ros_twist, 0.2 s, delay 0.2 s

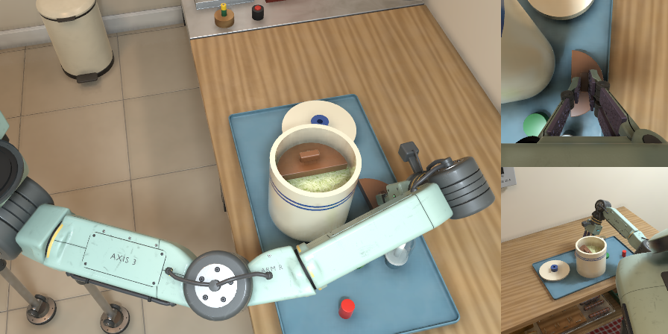R 833 235 52, -24 44 -86, 88 48 0, 14. Camera 691 -310 853, -13 57 -81, 98 21 -1

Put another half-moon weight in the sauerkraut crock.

twist: {linear: {x: -0.011, y: -0.005, z: 0.141}, angular: {x: -0.01, y: 0.00, z: -0.67}}
gripper: {position: 0.000}
